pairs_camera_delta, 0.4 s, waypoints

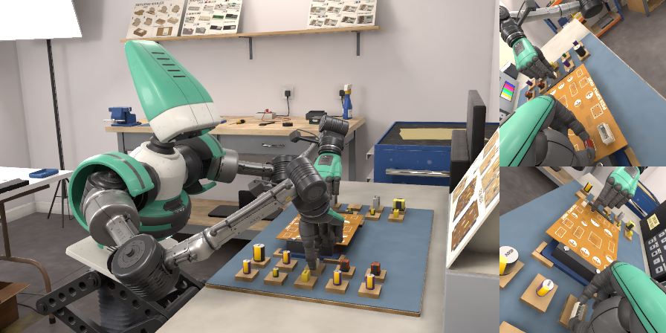R 130 186 1046, 4 97 24, 37 -24 90, 10, tips 15 29 124, 15 63 125, 6 44 72, -10 40 64, -21 39 58. L 175 104 1316, 2 98 17, 34 -17 92, 2, tips 15 -34 124, 16 -58 125, 7 -45 63, -10 -43 55, -22 -42 51. Base. Camera 1282, -3 -98 -20

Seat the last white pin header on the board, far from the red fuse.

R: position x=-2 y=-25 z=+0 rotation rx=-0.3 ry=+0.0 rz=-0.1 grip=-10 thumb thumb_x=+1 thumb_y=+11 thumb_z=-3 index index_x=+2 index_y=-11 index_z=-3 middle middle_x=+0 middle_y=+0 middle_z=-4 ring ring_x=+0 ring_y=+0 ring_z=-4 little little_x=+0 little_y=+1 little_z=-4 | L: position x=+1 y=+3 z=+0 grip=+1 thumb thumb_x=+0 thumb_y=+1 thumb_z=+0 index index_x=+0 index_y=-1 index_z=+0 middle middle_x=+0 middle_y=+1 middle_z=+1 ring ring_x=+0 ring_y=+0 ring_z=+0 little little_x=+1 little_y=+1 little_z=+0 | base forward=+0 left=+0 turn_left=+0.0
